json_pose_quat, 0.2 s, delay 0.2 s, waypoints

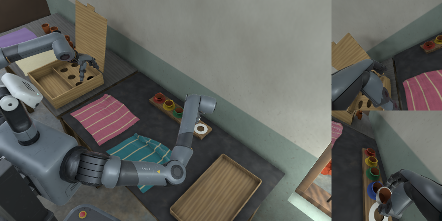R 671 -366 894, 0 1 -100, 85 53 0, 45, tips 16 16 123, 26 78 124, 6 77 125, -15 72 121. L 578 210 1037, 0 0 -100, -100 0 0, 96, tips 17 13 122, 29 -106 123, 6 -107 125, -18 -107 121. Base. Camera -239 -650 1945, 61 31 -73, 45 -89 0
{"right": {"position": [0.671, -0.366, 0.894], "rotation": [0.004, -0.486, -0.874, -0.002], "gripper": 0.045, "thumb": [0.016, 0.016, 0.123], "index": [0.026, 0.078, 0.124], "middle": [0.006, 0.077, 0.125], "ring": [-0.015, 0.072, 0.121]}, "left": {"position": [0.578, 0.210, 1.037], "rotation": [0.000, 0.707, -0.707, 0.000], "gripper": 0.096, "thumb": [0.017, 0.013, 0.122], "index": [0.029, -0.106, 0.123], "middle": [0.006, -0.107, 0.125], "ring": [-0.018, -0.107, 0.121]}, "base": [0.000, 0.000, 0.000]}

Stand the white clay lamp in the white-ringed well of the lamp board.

{"right": {"position": [0.669, -0.405, 0.872], "rotation": [0.000, -0.516, -0.856, 0.001], "gripper": 0.030, "thumb": [0.017, 0.026, 0.122], "index": [0.025, 0.072, 0.123], "middle": [0.006, 0.073, 0.124], "ring": [-0.015, 0.071, 0.121]}}
